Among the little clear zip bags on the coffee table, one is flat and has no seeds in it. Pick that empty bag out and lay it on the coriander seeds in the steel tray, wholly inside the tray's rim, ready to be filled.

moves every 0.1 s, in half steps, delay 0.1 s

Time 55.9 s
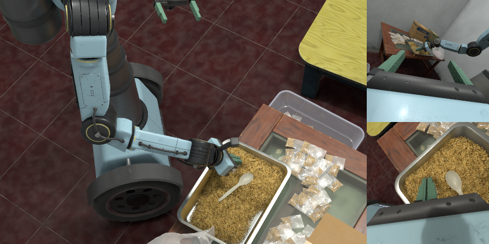C557 R519922489555579528546500411002e424843479 L480867589533507406412466467110e401830670

hold
hold
hold
hold
hold
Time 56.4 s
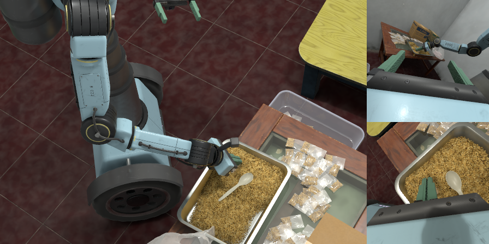C557 R519922489555579528546500411002e424843479 L480867589533507406412466467110e401830670

R500500500500500500520
hold
hold
hold
hold
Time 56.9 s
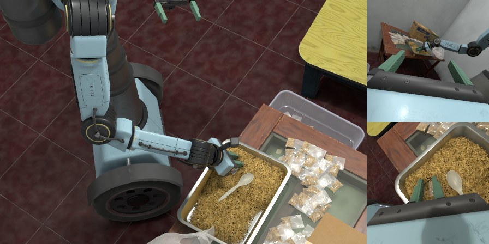C557 R519922489555579528546500411022e424843479 L480867589533507406412466467110e401830670

R498488499
R498472499500500500520
R495446496501500496500
R487422494504500495540
R478410490505500491528e443480473
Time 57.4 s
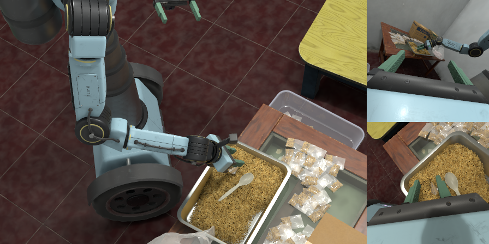C557 R518914488556578529546500411048e420843478 L480867589533507406412466467110e401830670

R473410486508502488525e438474470
R475426487508500488500
R482448491505500491500
R489470495502500494500
hold
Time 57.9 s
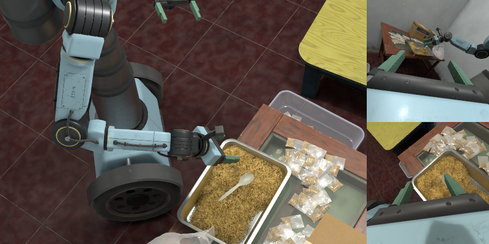C557 R512895485562571532545500411080e406837472 L480867589533507406412466467110e401830670

hold
hold
hold
hold
hold
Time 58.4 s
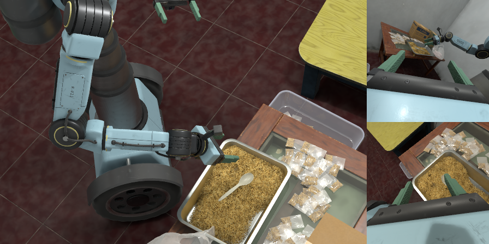C557 R512894485563571532546500411080e405836472 L480867589533507406412466467110e401830670

hold
hold
hold
hold
hold
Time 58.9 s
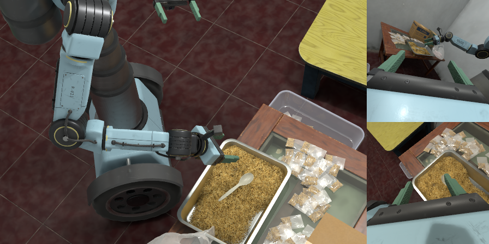C557 R512894485563571532546500411080e405836472 L480867589533507406412466467110e401830670

hold
hold
hold
hold
hold
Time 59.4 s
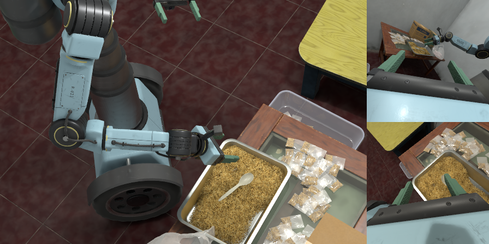C557 R512894485563571532546500411080e405836472 L480867589533507406412466467110e401830670

hold
hold
hold
hold
hold
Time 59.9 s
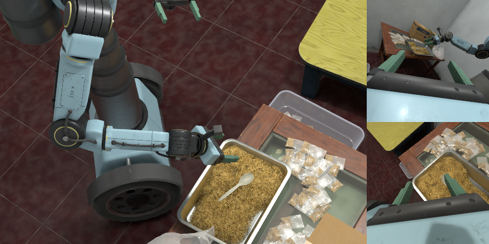C557 R512894485563571532546500411080e405836472 L480867589533507406412466467110e401830670

hold
hold
hold
hold
hold
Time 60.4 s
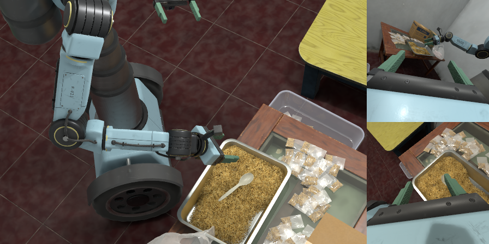C557 R512894485563571532546500411080e405836472 L480867589533507406412466467110e401830670

hold
hold
hold
hold
hold
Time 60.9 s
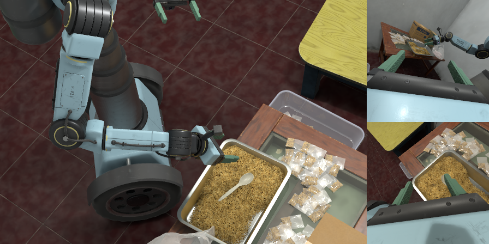C557 R512894485563571532546500411080e405836472 L480867589533507406412466467110e401830670

hold
hold
hold
hold
hold
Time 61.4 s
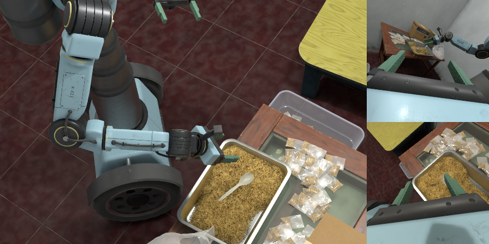C557 R512894485563571532546500411080e405836472 L480867589533507406412466467110e401830670

hold
hold
hold
hold
hold
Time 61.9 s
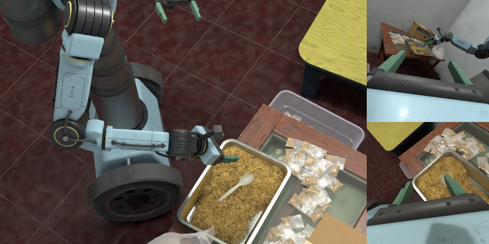C557 R512894485563571532546500411080e405836472 L480867589533507406412466467110e401830670

hold
hold
hold
hold
hold
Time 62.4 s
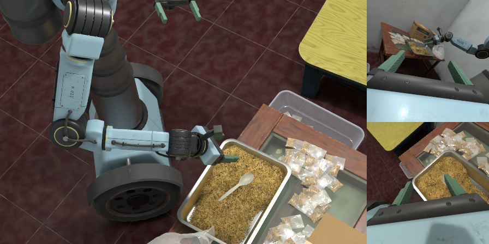C557 R512894485563571532546500411080e405836472 L480867589533507406412466467110e401830670

hold
hold
hold
hold
hold
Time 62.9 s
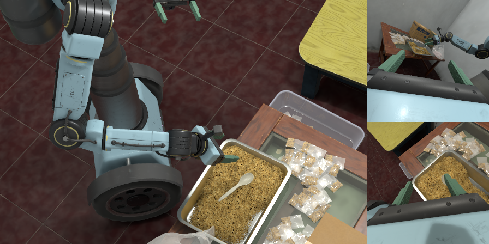C557 R512894485563571532546500411080e405836472 L480867589533507406412466467110e401830670

hold
hold
hold
hold
hold
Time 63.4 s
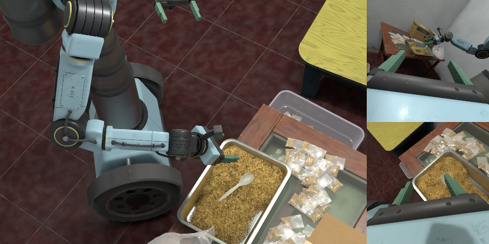C557 R512894485563571532546500411080e405836472 L480867589533507406412466467110e401830670

hold
hold
hold
hold
hold
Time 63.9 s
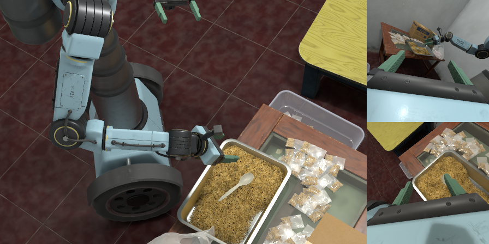C557 R512894485563571532546500411080e405836472 L480867589533507406412466467110e401830670

hold
hold
hold
hold
hold
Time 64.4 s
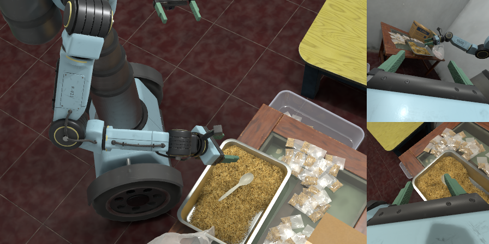C557 R512894485563571532546500411080e405836472 L480867589533507406412466467110e401830670

hold
hold
hold
hold
hold
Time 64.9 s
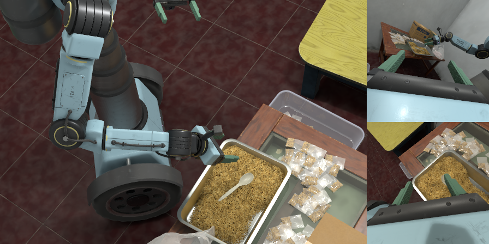C557 R512894485563571532546500411080e405836472 L480867589533507406412466467110e401830670

hold
hold
hold
hold
hold
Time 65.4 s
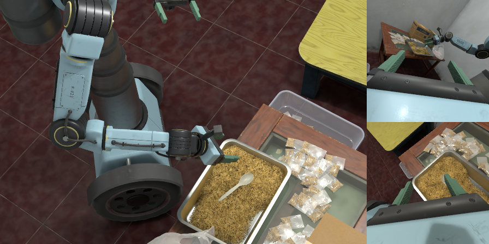C557 R512894485563571532546500411080e405836472 L480867589533507406412466467110e401830670

hold
hold
hold
hold
hold
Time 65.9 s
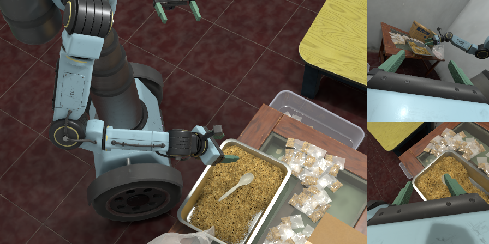C557 R512894485563571532546500411080e405836472 L480867589533507406412466467110e401830670

hold
hold
hold
hold
hold
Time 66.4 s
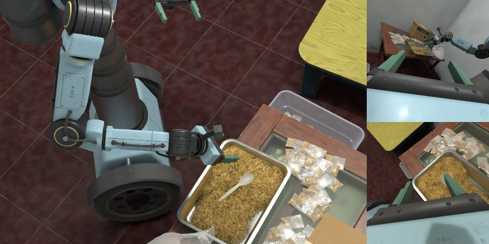C557 R512894485563571532546500411080e405836472 L480867589533507406412466467110e401830670

hold
hold
hold
hold
hold
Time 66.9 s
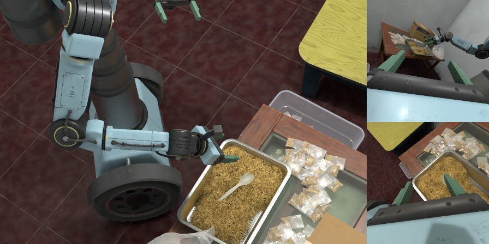C557 R512894485563571532546500411080e405836472 L480867589533507406412466467110e401830670

hold
hold
hold
hold
hold
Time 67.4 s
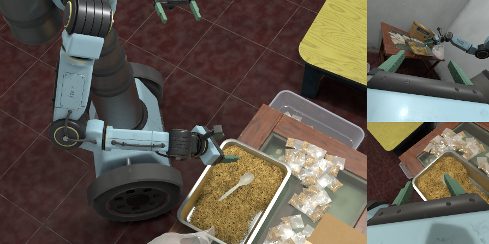C557 R512894485563571532546500411080e405836472 L480867589533507406412466467110e401830670

hold
hold
hold
hold
hold
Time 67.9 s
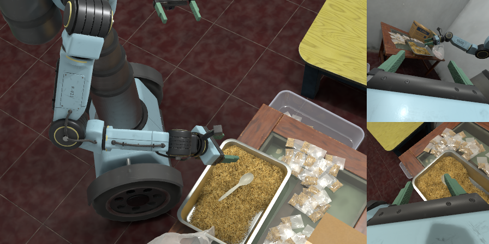C557 R512894485563571532546500411080e405836472 L480867589533507406412466467110e401830670

hold
hold
hold
hold
hold
